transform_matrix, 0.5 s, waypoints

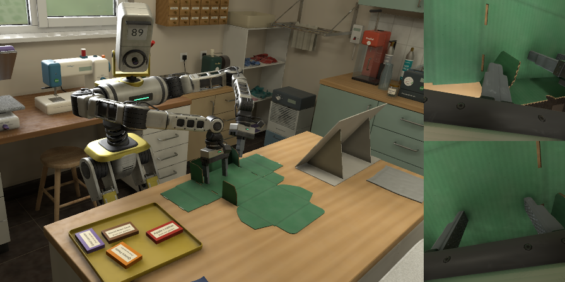R 500 74 16, 18 0 -98, 2 -100 0, 90. L 472 235 56, 29 -37 -88, -10 -93 35, 0. Base. Camera 1402 -933 756, -63 67 -40, 70 71 8
right matrix: 0.984 0.020 0.180 0.500 0.020 -1.000 0.004 0.074 0.180 -0.001 -0.984 0.016; gripper: 0.090
left matrix: 0.953 -0.099 0.287 0.472 0.014 -0.930 -0.367 0.235 0.303 0.354 -0.885 0.056; gripper: 0.000
base: 0.000 0.000 0.000

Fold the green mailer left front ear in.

right matrix: 0.985 0.020 0.174 0.500 0.020 -1.000 0.006 0.074 0.174 -0.003 -0.985 0.003
left matrix: 0.953 -0.099 0.287 0.448 0.015 -0.929 -0.369 0.190 0.303 0.356 -0.884 0.036
